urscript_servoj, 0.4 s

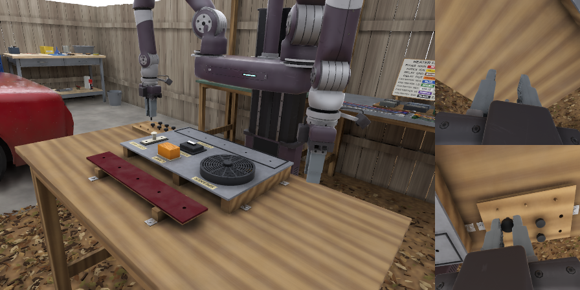R joints 68 34 42 110 5 -6 -73, 157 -432 106, -1 -1 -100, 0 -100 1, 18. L joints 40 19 55 108 -1 -2 -98, 247 344 133, 0 0 -100, -85 -53 -1, 35. Torso joints 893. Base. Camera 838 573 413, -70 -63 -35, -68 73 5
servoj([1.1829, 0.5964, 0.7303, 1.9118, 0.0870, -0.1011, -1.2677]) # right
rq_move(206) # right
servoj([0.6976, 0.3277, 0.9604, 1.8768, -0.0120, -0.0286, -1.7032]) # left
rq_move(161) # left
set_torso([0.893])
set_base([0.000, 0.000, 0.0000])

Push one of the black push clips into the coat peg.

servoj([0.7889, 0.5197, 0.7954, 1.9980, -0.0013, -0.1710, -0.7870]) # right
rq_move(255) # right
servoj([0.6985, 0.3286, 0.9600, 1.8762, -0.0138, -0.0277, -1.7024]) # left
set_base([0.000, 0.000, 0.0002])
